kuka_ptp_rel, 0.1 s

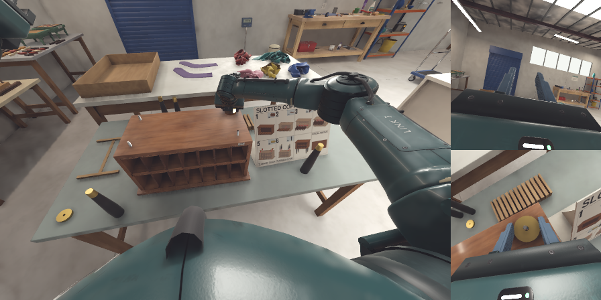R joints 89 19 -101 67 53 -65 77, 693 -148 269, 62 -19 -76, -30 -96 0, 50. L joints 73 68 -53 128 -10 -50 85, 521 260 667, 89 -9 46, -10 -100 0, 42. Torso joints 377. Base. Head -11 47. Camera 107 -14 644, 67 -13 -73, -18 -98 0

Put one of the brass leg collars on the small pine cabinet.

R: PTP_REL {A1 -0.07, A2 -0.28, A3 0.11, A4 -0.70, A5 0.19, A6 0.31, A7 -0.64}
R: GRIP(40.4)
L: PTP_REL {A1 -0.03, A2 -0.03, A3 -0.02, A4 -0.09, A5 -0.04, A6 0.06, A7 0.03}
